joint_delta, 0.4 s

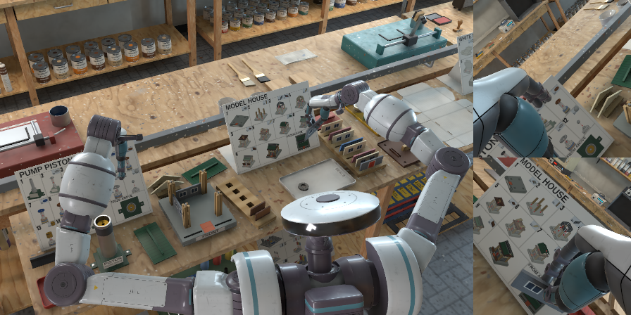R joints 132 46 -90 76 103 -54 -14, 931 -230 183, 10 7 -99, 74 67 12, 1, tips 21 47 153, 34 68 155, 8 69 154. L joints 101 79 -33 104 80 -91 20, 661 540 303, 0 0 -100, -100 0 0, 119, tips 22 14 152, 30 -130 154, 6 -130 154. Torso joints 337. Camera -663 388 1449, 74 -14 -66, -16 -99 3

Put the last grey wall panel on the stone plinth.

R485488538577529468464499t501512496i499493498m500495498 L498501499500500502500500 T502
